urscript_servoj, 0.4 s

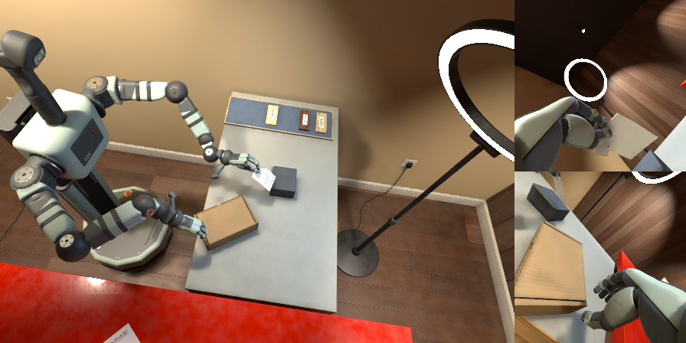R joints 97 37 87 97 64 31 -39, 603 -152 1007, 13 0 -99, 99 4 13, 32, tips 12 17 105, 18 61 105, 4 62 105, -10 64 102. L joints 96 23 40 74 -34 55 -71, 746 151 1043, 87 -1 -50, -50 1 -87, 0, tips 13 -35 104, 19 -42 105, 3 -45 105, -10 -39 101. Torso joints 768. Base. Camera 850 -510 2179, -7 50 -86, 96 27 7
servoj([1.6944, 0.6523, 1.5219, 1.6909, 1.1242, 0.5427, -0.6812]) # right
rq_move(153) # right
set_thumb([0.012, 0.017, 0.105]) # right
set_index([0.018, 0.061, 0.105]) # right
set_middle([0.004, 0.062, 0.105]) # right
set_ring([-0.010, 0.064, 0.102]) # right
servoj([1.6719, 0.3959, 0.6961, 1.2912, -0.5953, 0.9554, -1.2333]) # left
rq_move(255) # left
set_thumb([0.013, -0.035, 0.104]) # left
set_index([0.019, -0.042, 0.105]) # left
set_middle([0.003, -0.045, 0.105]) # left
set_ring([-0.010, -0.039, 0.101]) # left
set_torso([0.768])
set_base([0.000, 0.000, 0.0000])

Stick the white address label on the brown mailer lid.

servoj([1.6942, 0.6521, 1.5215, 1.6917, 1.1237, 0.5420, -0.6823]) # right
rq_move(193) # right
set_thumb([0.013, 0.023, 0.104]) # right
set_index([0.018, 0.056, 0.105]) # right
set_middle([0.004, 0.058, 0.105]) # right
set_ring([-0.010, 0.061, 0.102]) # right
servoj([1.7070, 0.3371, 0.5718, 1.3416, -0.7921, 0.7725, -1.2539]) # left
set_thumb([0.014, -0.049, 0.098]) # left
set_index([0.017, -0.032, 0.101]) # left
set_middle([0.003, -0.041, 0.103]) # left
